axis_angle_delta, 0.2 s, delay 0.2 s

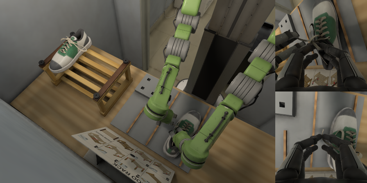R 518 -63 105, -32 9 -94, -11 99 13, 0, tips 18 -4 144, 18 10 144, -18 8 147, -18 -17 146. L 577 29 117, -38 -32 -87, 33 83 -45, 0, tips 18 2 143, 18 -9 144, -18 -16 146, -18 16 146. Base. Camera 880 50 1024, -39 -30 -87, -55 84 -4

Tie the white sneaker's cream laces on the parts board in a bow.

right position: 0.0 0.0 0.0; thumb: 0.0 0.8 -0.4; index: 0.0 -1.3 -0.6; middle: 0.0 -0.1 -0.1; ring: 0.0 0.0 0.0
left position: 0.2 -0.1 -0.1; rotation: 0.14 -0.85 0.51 0.1; thumb: 0.0 -0.5 -0.2; index: 0.0 1.1 -0.5; middle: 0.0 0.0 0.0; ring: 0.0 0.1 0.1
base: 0.0 0.0 0.0
